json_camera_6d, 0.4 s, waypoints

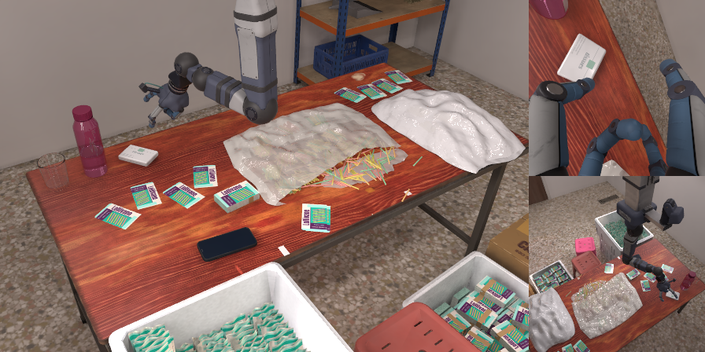R -321 -190 1696, -40 51 76, 61 -48 64, 100, tips 0 -53 147, 86 0 146, 0 63 147, 21 0 94. Base. Camera 1005, 0 -79 -61
{"arm": {"position": [-0.321, -0.190, 1.696], "rotation": [-0.691, -0.713, 0.122, 0.606, -0.478, 0.636], "gripper": 0.100, "thumb": [0.000, -0.053, 0.147], "index": [0.086, 0.000, 0.146], "middle": [0.000, 0.063, 0.147], "ring": [0.021, 0.000, 0.094]}, "base": [0.000, 0.000, 0.000]}

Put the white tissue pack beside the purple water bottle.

{"arm": {"position": [-0.310, -0.198, 1.700], "rotation": [-0.680, -0.720, 0.139, 0.627, -0.472, 0.619], "gripper": 0.100, "thumb": [0.000, -0.054, 0.147], "index": [0.086, 0.000, 0.147], "middle": [0.000, 0.063, 0.147], "ring": [0.020, 0.000, 0.094]}, "base": [0.000, 0.000, 0.000]}
